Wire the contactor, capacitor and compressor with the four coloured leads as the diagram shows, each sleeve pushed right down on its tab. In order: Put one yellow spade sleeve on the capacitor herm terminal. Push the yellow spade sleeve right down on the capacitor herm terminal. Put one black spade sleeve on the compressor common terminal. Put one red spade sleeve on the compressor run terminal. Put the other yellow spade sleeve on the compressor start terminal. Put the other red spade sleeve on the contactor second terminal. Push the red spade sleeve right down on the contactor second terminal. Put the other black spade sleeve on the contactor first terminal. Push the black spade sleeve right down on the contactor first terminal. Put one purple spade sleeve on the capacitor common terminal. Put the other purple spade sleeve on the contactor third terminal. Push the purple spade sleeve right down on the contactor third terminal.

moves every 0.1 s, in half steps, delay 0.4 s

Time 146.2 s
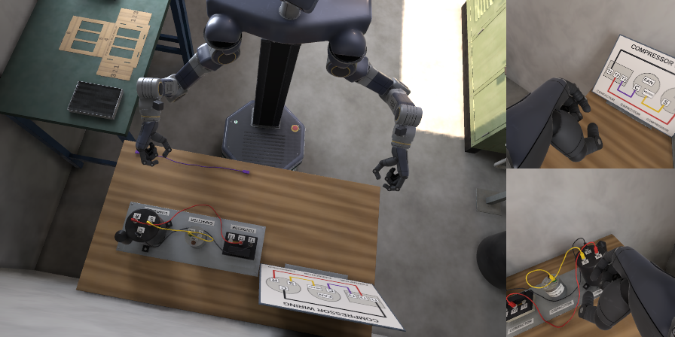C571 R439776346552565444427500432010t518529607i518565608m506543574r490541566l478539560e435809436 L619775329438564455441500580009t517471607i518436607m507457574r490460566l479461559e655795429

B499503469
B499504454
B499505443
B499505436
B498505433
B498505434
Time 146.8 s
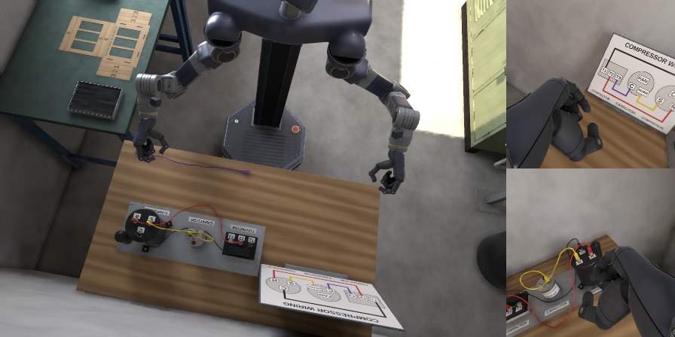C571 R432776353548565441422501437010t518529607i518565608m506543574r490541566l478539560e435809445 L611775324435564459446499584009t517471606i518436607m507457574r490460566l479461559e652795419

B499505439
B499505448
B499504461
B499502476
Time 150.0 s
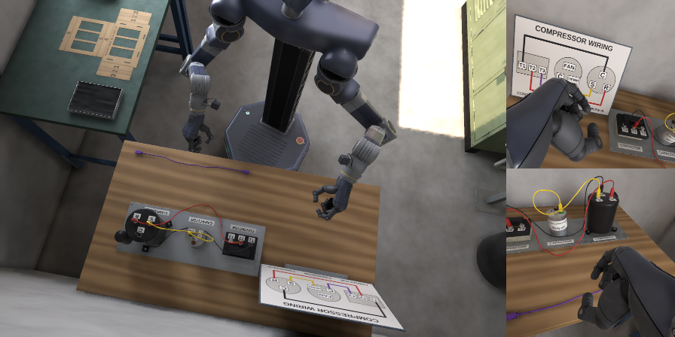C571 R474812371539586467437498422012t518528607i518567608m506543574r490541566l478539560e453820465 L564775309425564484478499598009t517471607i518436607m507457574r490460566l479461559e636795386

R567546476500470500500e500494477
R559542479499472501500
R543534483497480500500
R532526489497486500500
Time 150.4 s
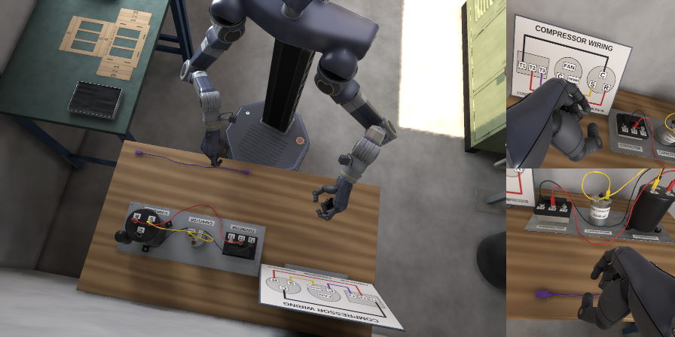C571 R492824365544588482460501408012t518528607i518567608m506543574r490541566l478539560e453819459 L564775309425564484478499598009t517471607i518436607m507457574r490460566l479461559e636795386

R521518495
R513512498
hold
hold
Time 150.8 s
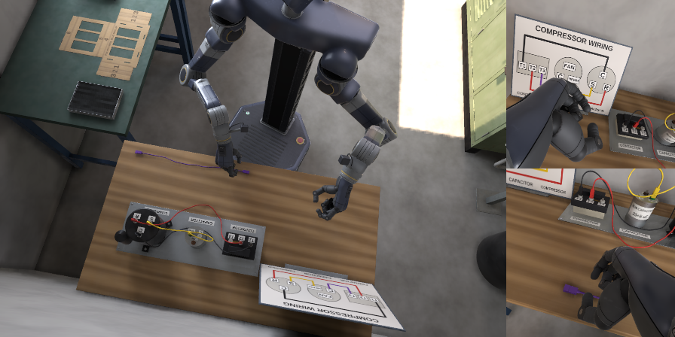C571 R504833360546588490477500403012t518528607i518567608m506543574r490541566l478539560e453819456 L564775309425564484478499598009t517471607i518436607m507457574r490460566l479461559e636795386

hold
R504506501500498500500
R510514501
R510522501501498499500
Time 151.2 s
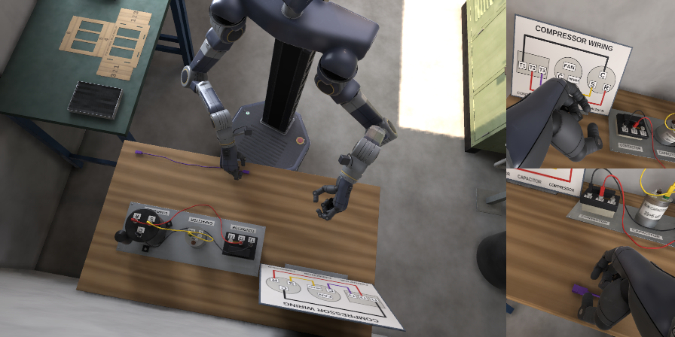C571 R507835359546588490479500402012t518528607i518567608m506543574r490541566l478539560e454819455 L564775309425564484478499598009t517471607i518436607m507457574r490460566l479461559e636795386

R507528501501498499500
R503524503500498500500
R500516503
hold
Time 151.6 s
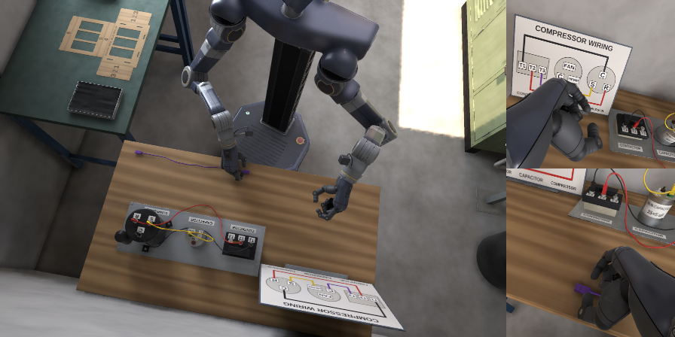C571 R508838359546588491480500402012t518528607i518567608m506543574r490541566l478539560e455820456 L564775309425564484478499598009t517471607i518436607m507457574r490460566l479461559e636795386

Rt499500500i499500500
hold
hold
Rt500505500i501495500
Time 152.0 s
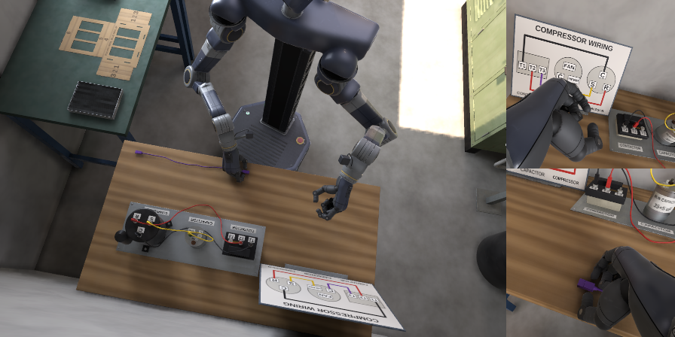C571 R509842359546588491481500402012t518528606i518567608m506543574r490541566l478539560e457821457 L564775309425564484478499598009t517471607i518436607m507457574r490460566l479461559e636795386

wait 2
Ri500495500
Ri500495500
Rt499502500
Rt499503500i500495500
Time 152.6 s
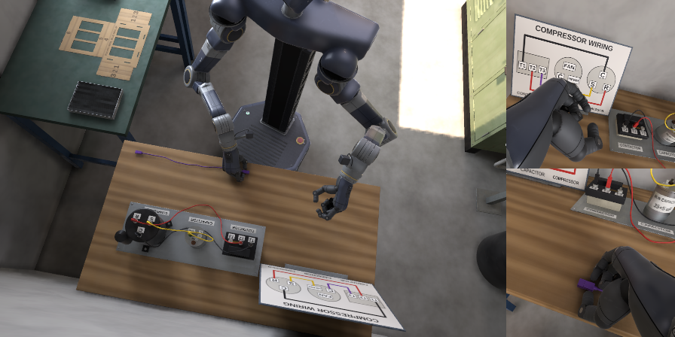C571 R509842359546588492481500402007t518531606i518563608m506543574r490541566l478539560e457821457 L564775309425564484478499598009t517471607i518436607m507457574r490460566l479461559e636795386

Rt499504500
Rt499500499i500499499l500500499
Rt500502498i501497498m500500497r500500498l501500498
Rt500503498r500500497l501500497
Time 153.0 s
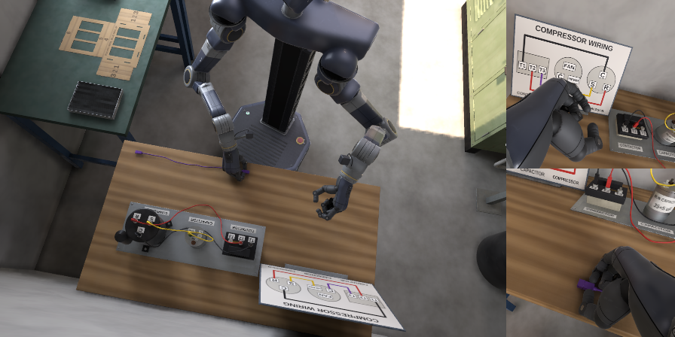C571 R509842359546588491481500402003t518533606i518558608m506543574r490541566l478539560e457821457 L564775309425564484478499598009t517471607i518436607m507457574r490460566l479461559e636795386

Rt500504499i500496499m500500497
Ri500496499m500500497r500500497l501500497
Rt500504499m500500497r500500497
hold
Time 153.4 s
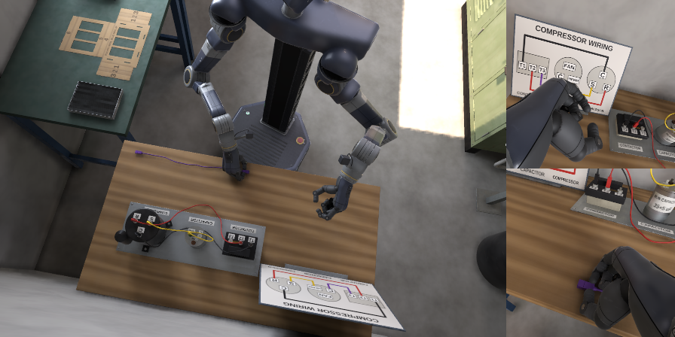C571 R509842359546588492481500402002t518534606i519557607m506543573r490541565l479539559e457821457 L564775309425564484478499598009t517471607i518436607m507457574r490460566l479461559e636795386

R499500501t501510496i502490495m500500497r500500497l500501498
R499494501t502517491i504484490m500500497
R499482501t503522487i505480486m500500497r500501498l500501498
R497468500t502518489i504483488m500500497r500501498l500501498e483488483
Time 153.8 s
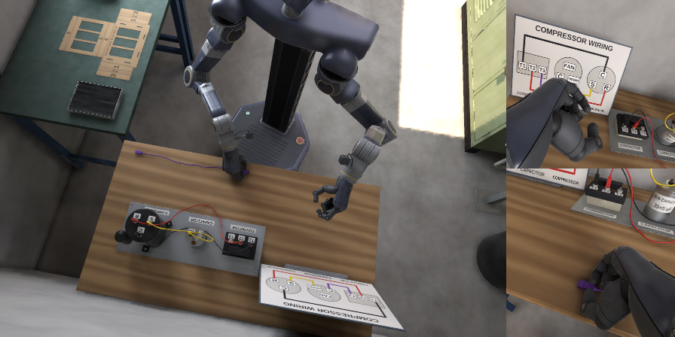C571 R509842359546588491481500402001t518534606i518557608m506544569r490540561l479539555e457821457 L564775309425564484478499598009t517471607i518436607m507457574r490460566l479461559e636795386

R494462494496496504500t501514492i503486491m500500497r500501497e475480474
R490456485490488513500t500511495i502489494l500501498
R485456475486482520500m500501498r499501498
R484460468484480523500t501511494l500501499
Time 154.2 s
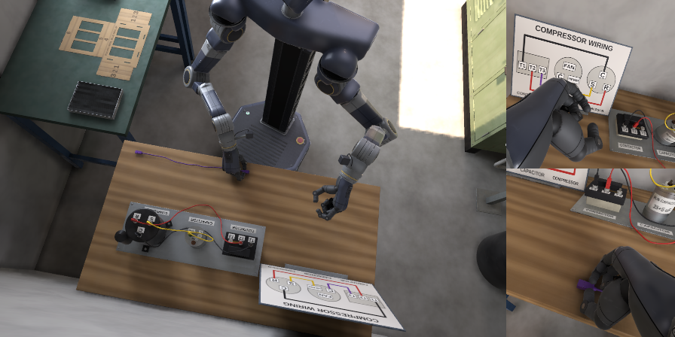C571 R509839359546588492481500402001t518535606i518557608m506544565r490541559l479540553e455820455 L564775309425564484478499598009t517471606i518436607m507457574r490460566l479461559e636795386

R482466466482480524500
R479470467482480524500
R481472465482480524500
R479472464482480524500
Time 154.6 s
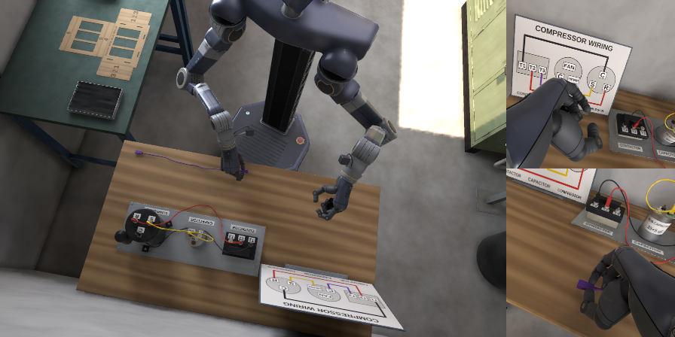C571 R506831354537592489492491401001t517535607i518557608m506544562r490542556l478541551e448813447 L564775309425564484478499598009t517471607i518436607m507457574r490460566l479461559e636795386

R478474462482480524500r500501500e477462475
R479476464481480523500e478462479
R478478465481480523500t501513493i503487492m500501501
R477480464482480524500t502515491i504485490
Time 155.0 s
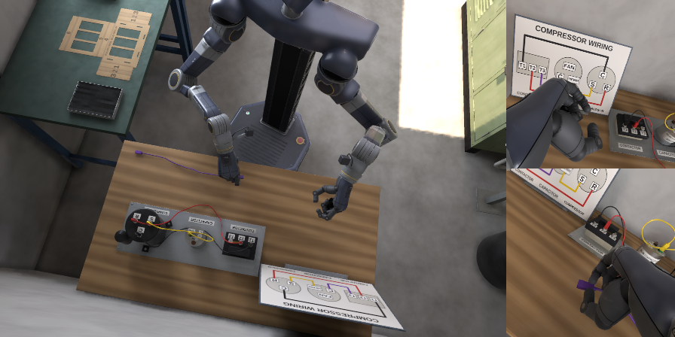C571 R501824345521596481510479403001t518534606i518557608m506545562r490542556l478542551e443806440 L564775309425564484478499598009t517471607i518436607m507457574r490460566l479461559e636795386

R477482461482480524500t502517490i504483488
R478482462482480524500t502520488i504481486
R478482462482480524500t503522486i505479485
R478482462482480524500t502521487i504480485
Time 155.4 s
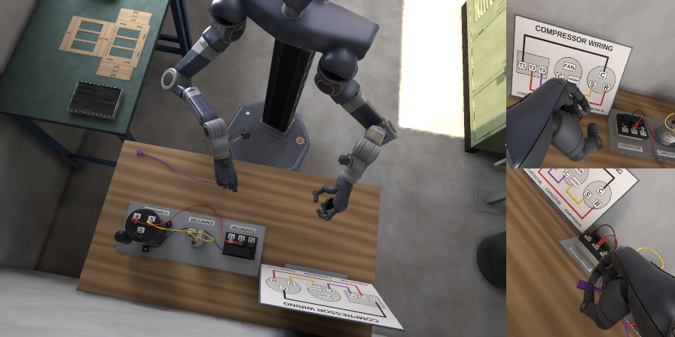C571 R495819336506595470530470409001t518535607i518557608m506545563r490543556l478542551e439798436 L564775309425564484478499598009t517471607i518436607m507457574r490460566l479461559e636795386

R478484462482480524500t502522486i504479485
R477484461482480524500t503523485i505479484e488460483
R475484462482480524500
R475486462482478524500
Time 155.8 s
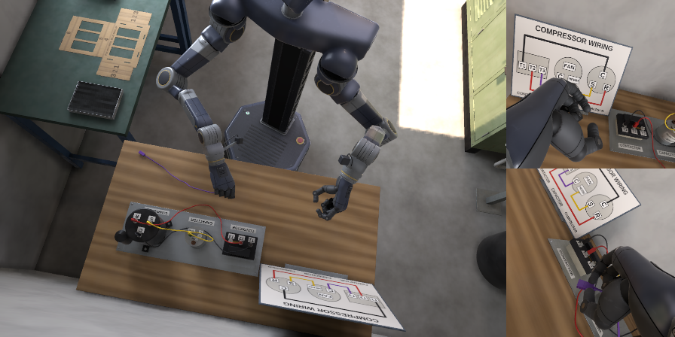C571 R490815327494591458550466420002t518535607i519557608m506545563r490543556l478542551e436791432 L564775309425564484478499598009t517471607i518436607m507457574r490460566l479461559e636795386

R477488461482478524500
R475488460481480526500
R474490461481480526500t501521487i504480486m500500499
R475490462482480524500t501520487i504481486
